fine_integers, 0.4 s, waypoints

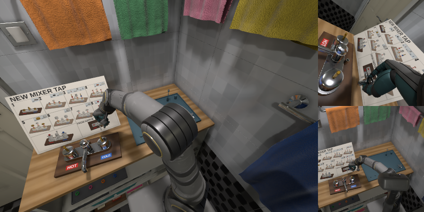R 491 192 124, 0 -1 -100, 75 67 0, 8, tips 12 25 104, 13 54 105, 5 38 53. Base. Camera 13 122 623, 65 -32 -69, -45 -90 0
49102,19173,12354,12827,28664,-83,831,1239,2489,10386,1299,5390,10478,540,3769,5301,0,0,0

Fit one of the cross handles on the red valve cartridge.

43981,37099,16422,13786,28235,15,0,1312,3452,10105,1418,4550,10235,540,3776,5300,2,12,3
